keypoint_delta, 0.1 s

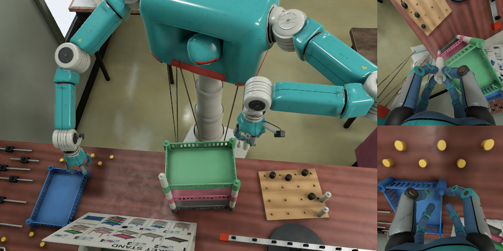R -509 1089 494, -8 99 -9, 62 -2 -78, 35, tips 0 -24 123, 24 0 123, 0 25 123, -25 0 123. L 142 797 452, 0 100 -1, 10 -1 -99, 14, tips 0 13 122, 13 0 122, 0 -14 122, -14 0 122. Base. Camera 1168, -5 85 53, 100 6 0

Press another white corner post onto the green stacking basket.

R500500500t500500500i500500500m500500499r500500500 L447490506498500515501500487t500469473i459500458m500542457r541500458 B500500500
